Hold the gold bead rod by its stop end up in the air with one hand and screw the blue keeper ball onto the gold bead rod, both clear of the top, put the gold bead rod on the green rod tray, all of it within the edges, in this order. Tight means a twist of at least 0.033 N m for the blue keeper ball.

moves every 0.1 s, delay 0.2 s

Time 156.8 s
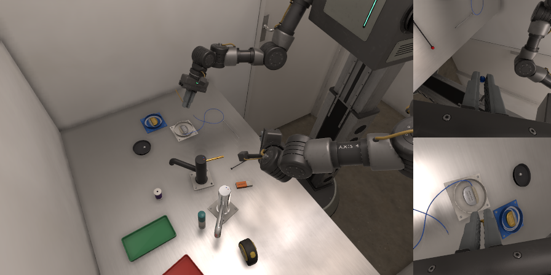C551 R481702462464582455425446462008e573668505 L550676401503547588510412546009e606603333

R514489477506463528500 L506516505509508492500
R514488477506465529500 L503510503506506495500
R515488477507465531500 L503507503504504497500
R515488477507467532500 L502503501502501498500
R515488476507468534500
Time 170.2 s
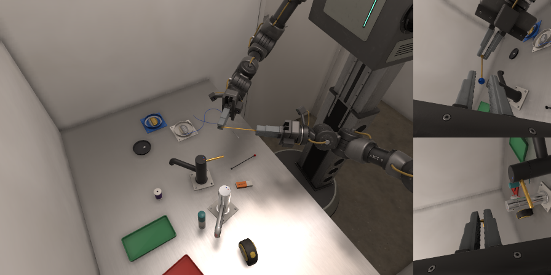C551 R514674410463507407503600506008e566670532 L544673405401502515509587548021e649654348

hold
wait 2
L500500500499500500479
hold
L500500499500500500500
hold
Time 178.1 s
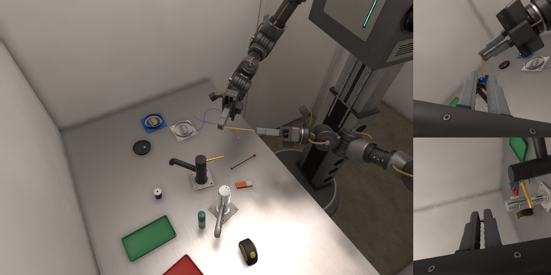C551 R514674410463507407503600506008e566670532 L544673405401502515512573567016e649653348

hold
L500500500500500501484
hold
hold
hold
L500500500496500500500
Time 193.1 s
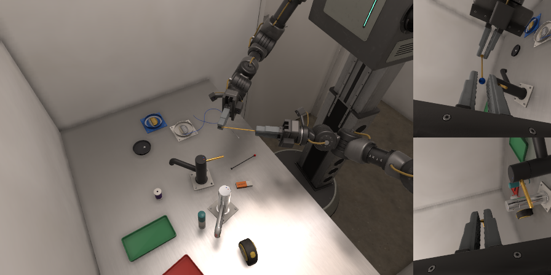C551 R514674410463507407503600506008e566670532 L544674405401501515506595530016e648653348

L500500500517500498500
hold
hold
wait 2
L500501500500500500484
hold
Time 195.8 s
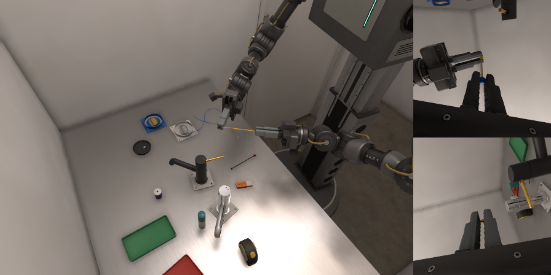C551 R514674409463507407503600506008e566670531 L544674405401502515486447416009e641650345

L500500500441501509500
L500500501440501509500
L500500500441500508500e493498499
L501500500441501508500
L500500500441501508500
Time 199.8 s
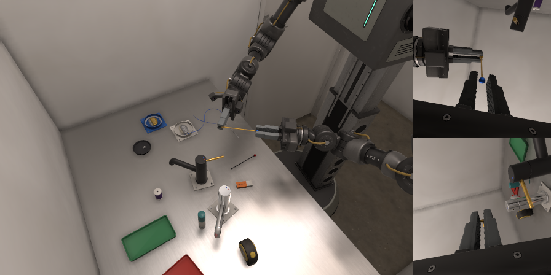C551 R514674410463507407503600506008e566670531 L544674405401502515485508401016e643650346

L500499499559499492500
L500501500560499492500e505503502
L500500500559499492500
L500500501558499492500
L500500500558499491500e505502501
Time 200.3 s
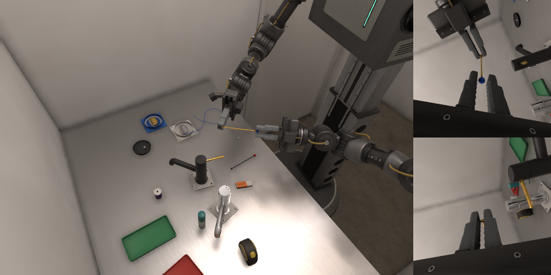C551 R514674409463507407503600506008e566670531 L544674405401501515496592462016e646652347

L500499500558499492500
L500499500558499492500
L500500500556499492500e505502502
L500500500538500495500
L500500500516500498500
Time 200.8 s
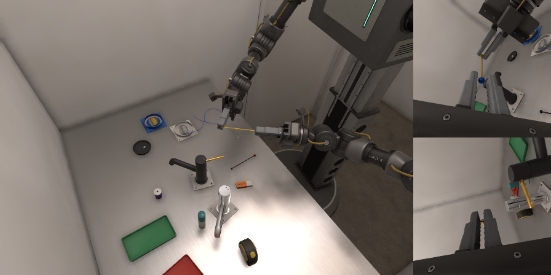C551 R514674410463507407503600506008e566670532 L544674405401502515510583555016e649654348

hold
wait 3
L500500500500500500484
hold
hold
hold
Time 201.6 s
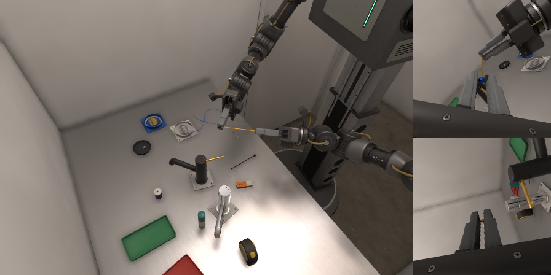C551 R514674410463507407503600506008e566670532 L544674405401502515511574566015e649654348

hold
hold
L500499500496500501500
L500499500478500503500
L500500500458501506500
L500500500445501508500e493496497
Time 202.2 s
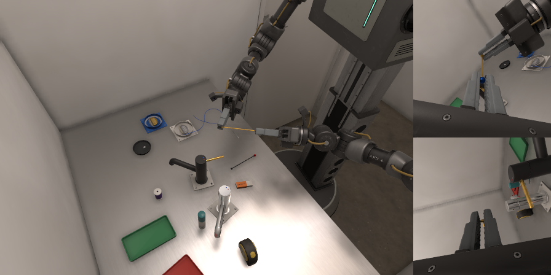C551 R514674409463507407503600506008e566670531 L544674405401502515510580559009e649654348

L500500500442501508500
L500500500441501508500
L500500501442501508500
L500500501441501508500e493497497
L500500500441501508500
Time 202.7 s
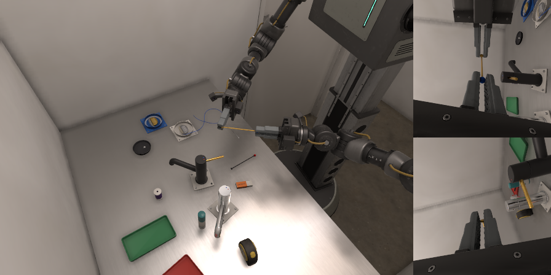C551 R514674410463507407503600506008e566670532 L544674405401502515497595468009e647652347

L500500500441501508500
L500500500442501508500e494497497
L500500500442501508500
L500500500441501508500
L500500500442501508500e494497498
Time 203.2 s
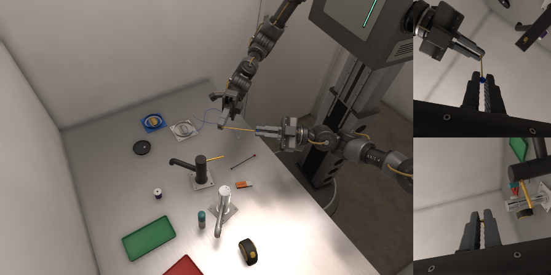C551 R514674410463507407503600506008e566670532 L544674405401501515486524404009e643651346

L500500500442501508500
L500500500441501508500
L500500500441501508500e494497499
L500500500441501508500
L500500500442501509500
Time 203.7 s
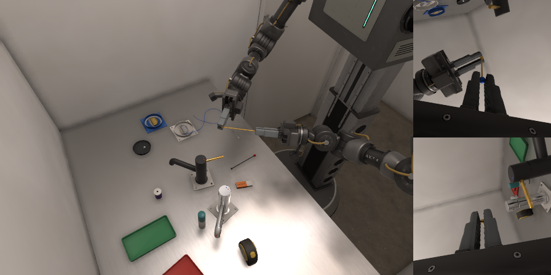C551 R514674409463507407503600506008e566670531 L544674405401502515488432428009e641649345

L500500500442501509500e493498499
L500500500441501509500
L500500500442501508500
L500500500442501508500e494498500
L500500500442500508500
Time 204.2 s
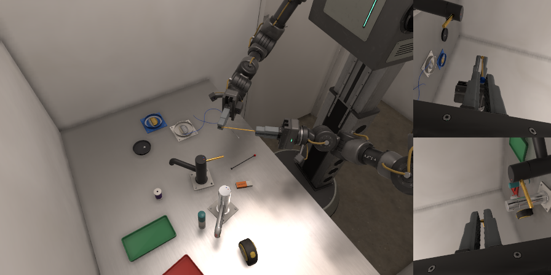C551 R514674410463507407503600506008e566670531 L544674405401501515500400508009e638648345

L500500500441501509500
L500500500441501508500e493497499
L500500500442501508500
L500500500441501508500
L500500500445501508500e494498500
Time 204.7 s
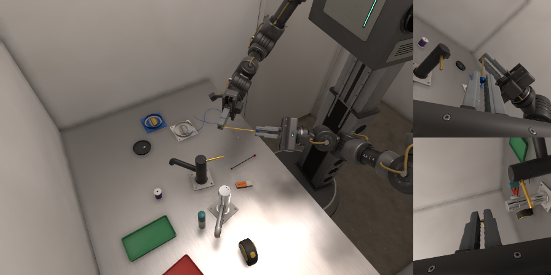C551 R514674409463507407503600506008e566670531 L544674405401502515513461591009e635647344

L500500500463500505500
L500500500483500503500
hold
hold
L500500500500500499510
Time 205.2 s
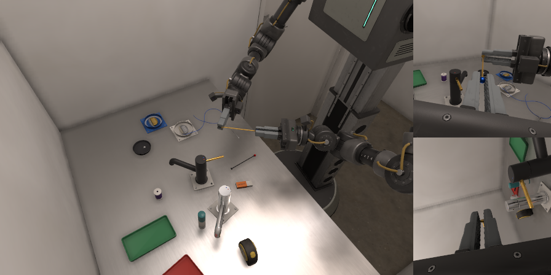C551 R514674410463507407503600506008e566670532 L544674405401501515515513598009e633646344

L500500500500500499507
hold
hold
L500500501504500500500
L501500501522499497500
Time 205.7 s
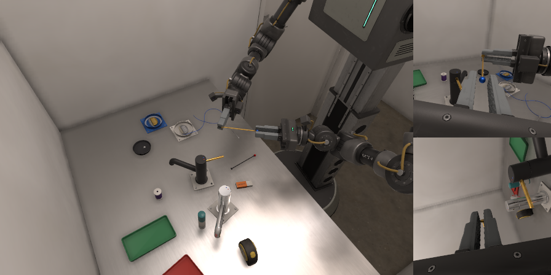C551 R514674410463507407503600506008e566670532 L544674405401502515515513598016e633646344

L501500501543499494500
L500499500556499492500e505502501
L500499500558499492500
L500500499558499492500
L501501500558499492500e505502501
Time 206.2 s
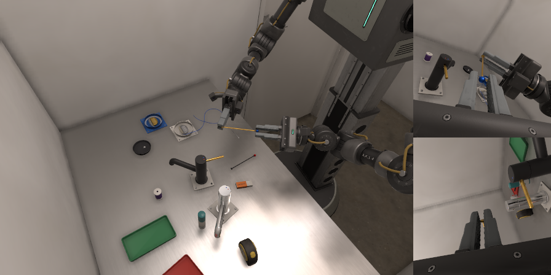C551 R514674410463507407503600506008e566670532 L544674405401502515513457589016e635647344

L500500500558499492500
L500499501558499491500
L500500500559499491500
L500500500558499491500e505502500
L500500500559499492500
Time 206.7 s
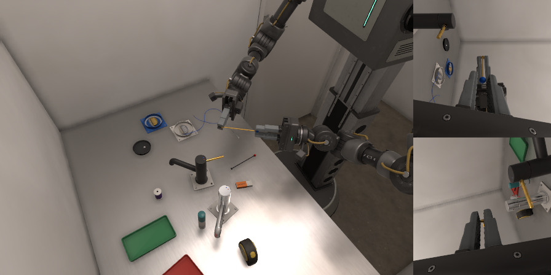C551 R514674410463507407503600506008e566670531 L544674405401502515499400504016e639649345

L500500500559499492500e503502501
L500500500559499492500
L500499500558499491500
L501500500558499491500e505502501
L501500500558499492500
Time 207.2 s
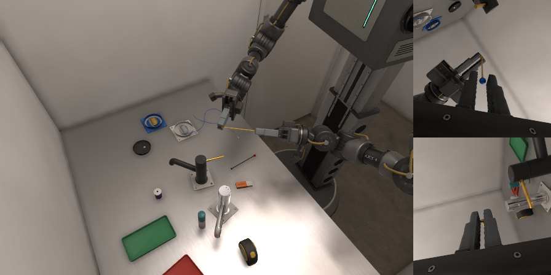C551 R514674410463507407503600506008e566670532 L544674405401501515488435425016e640650345

L500500500559499492500
L499499500558499492500e505502501
L500500500558499491500
L500500501559499492500
L501500501558499492500e505502502
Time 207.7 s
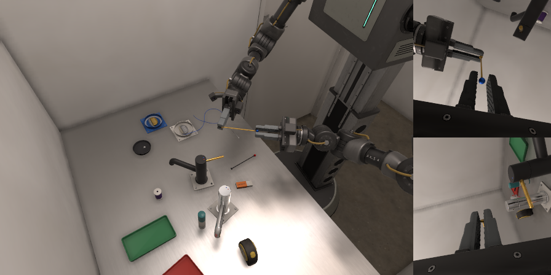C551 R514674410463507407503600506008e566670532 L544674405401502515486528405016e643651346

L501500500559499492500
L500499499558499492500
L500500500558499492500
L500500501559499492500e504502501
L500500501558499492500
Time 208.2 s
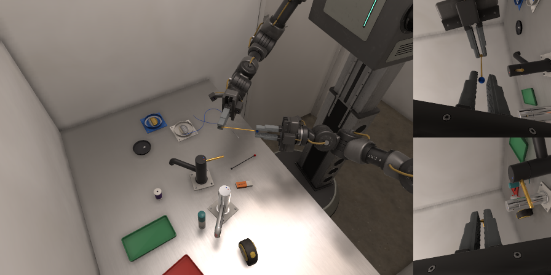C551 R514674410463507407503600506008e566670532 L544674405401502515497596471016e646652347

L500500500559499492500
L500500500555499492500
L500500500536500495500
L500500500516500498500
hold
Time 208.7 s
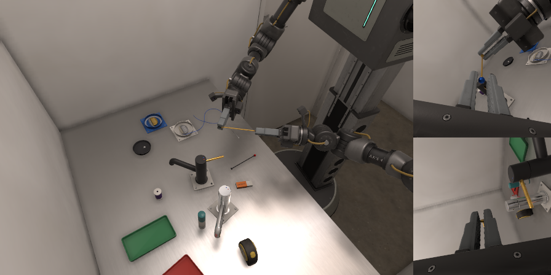C551 R514674410463507407503600506008e566670531 L544674405401502515511578561016e649654348

hold
hold
L500500500499500500484
hold
L500499500500500500500
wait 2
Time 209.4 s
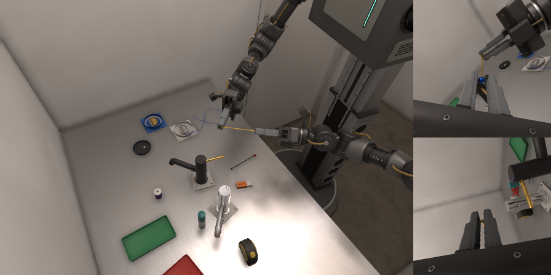C551 R514674410463507407503600506008e566670532 L544674405401502515511574566015e650654349

hold
L501500500488500502500e496498498
L501500500467501505500
L500500500450501507500
L500500501443501508500
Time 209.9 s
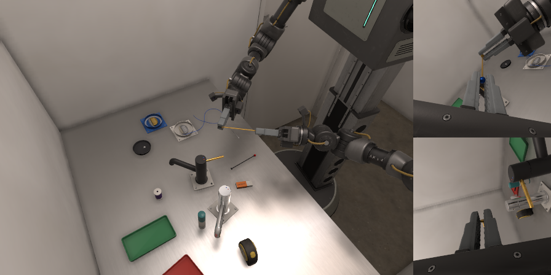C551 R514674409463507407503600506008e566670531 L544674405401501515510580559009e649654348

L500500501442501508500e493497497
L500500501442501508500
L500500500443501508500
L500500500442501508500e494496497
L501500500441501508500
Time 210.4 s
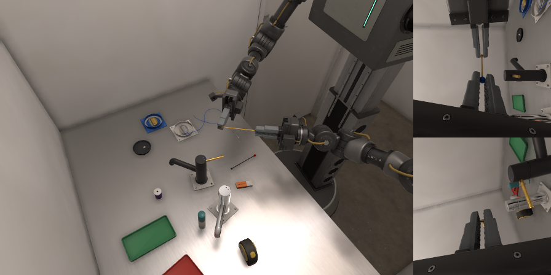C551 R514674410463507407503600507008e566670532 L544674405401501515497595469009e646652347

L501500500442501508500
L500501500442501508500e494497498
L500500500442501508500
L500500500442501508500
L500500500442500508500e494498498
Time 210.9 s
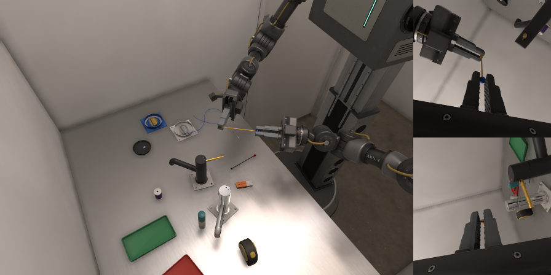C551 R514674410463507407503600507008e566670531 L544674405401501515485526404009e644651346

L501500500442500508500
L501500500442501508500
L500500500442501508500e494497498
L500500500441501508500
L500500500441501508500
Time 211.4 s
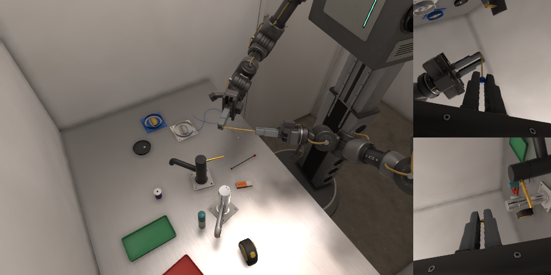C551 R514674409463507407503600506008e566670531 L544674405401502515488427433009e641649345

L500500500442501508500e494497499
L501500500442501509500
L501500500442501509500
L500500500441501509500e494498499
L500500500442501508500
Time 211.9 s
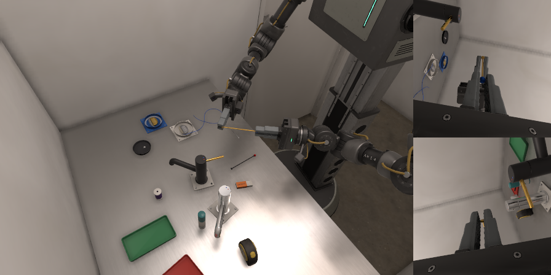C551 R514674409463507407503600506008e566670532 L544674405401502515501401514009e638648345

L500500500441501508500
L501500500441501508500e494498500
L501499500442501509500
L501500500442501509500
L500500500453500507500
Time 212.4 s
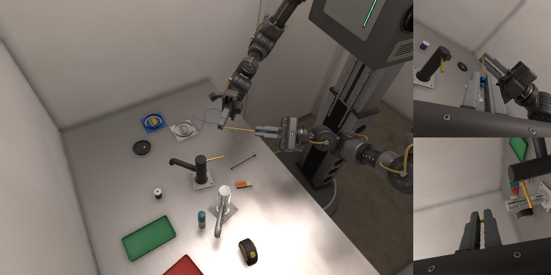C551 R514674409463507407503600506008e566670532 L544674405401502515514466593009e635647344

L500500500474500503500e496498500
L500500500492500501500
hold
hold
L501500500500500500510
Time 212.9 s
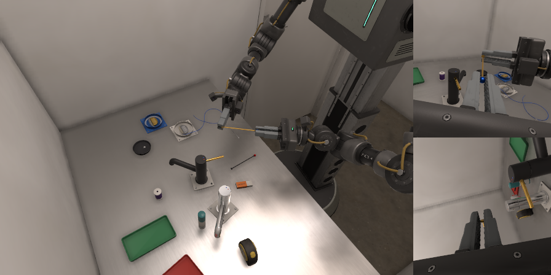C551 R514674410463507407503600506008e566670532 L544674405401501515515509598009e634646344

L501500500500500500507
hold
hold
L500500500504500499500
L500500501521499496500
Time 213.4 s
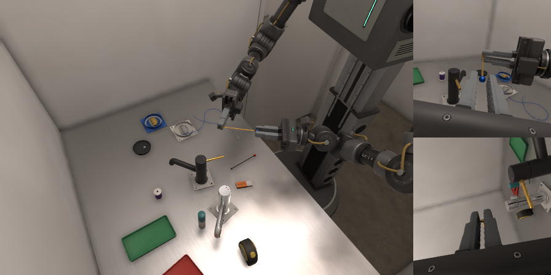C551 R514674410463507407503600506008e566670532 L544674405401501515515509598016e634646344

L500499500541499494500
L500499501554499492500e504502501
L500499500557499492500
L500500500558499492500
L500501500558499492500e505502501
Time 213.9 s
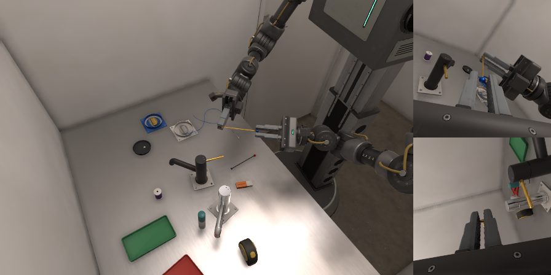C551 R514674410463507407503600506008e566670532 L544674405401502515513455589016e635647344

L500500500557499492500
L500500500557499492500
L501500500558499491500e505502500
L501500500557499492500
L500499500558499492500
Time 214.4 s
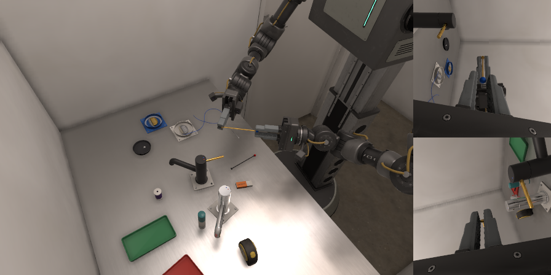C551 R514674410463507407503600506008e566670531 L544674405401502515499400503016e639649345

L500500500557499492500e505502501
L500500500557499492500
L500499500558499492500
L500500500557499492500e505502501
L501500500557499491500
